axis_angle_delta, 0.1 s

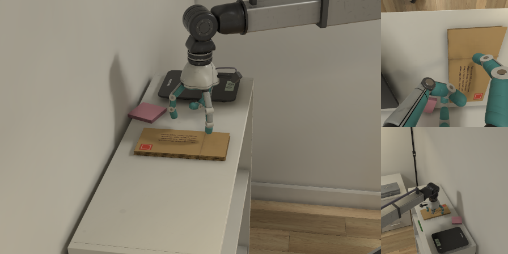R 796 -255 49, 3 2 -100, 97 22 4, 89, tips 0 27 101, 57 33 147, -57 32 147. Camera 1596 877 842, -48 -71 -51, -82 57 -2

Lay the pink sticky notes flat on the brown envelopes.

position: 1.4 -1.8 0.0; rotation: 0.03 -0.17 -0.99 12.2; gripper: 8.9; thumb: 0.0 0.1 -0.2; index: 0.0 0.0 0.0; middle: 0.0 0.0 0.0
